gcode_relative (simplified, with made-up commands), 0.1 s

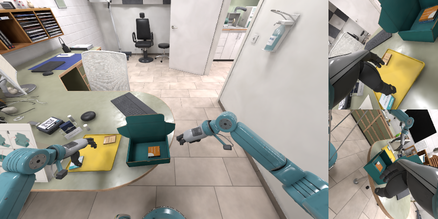R 431 -109 873, 24 10 -97, -13 99 7, 30, tips 15 24 124, 21 69 126, 4 69 125. L 371 376 850, 2 8 -100, -97 25 0, 75, tips 15 -2 124, 21 -92 125, 4 -92 125. Base. Camera 147 1 1375, 72 1 -70, 1 -100 0

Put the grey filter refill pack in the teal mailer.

T1 G91 G1 X0.0 Y0.0 Z0.0 A0.0 B0.0 C0.0 S30.4
T2 G91 G1 X0.4 Y6.8 Z-0.4 A0.0 B0.0 C3.1 S75.5
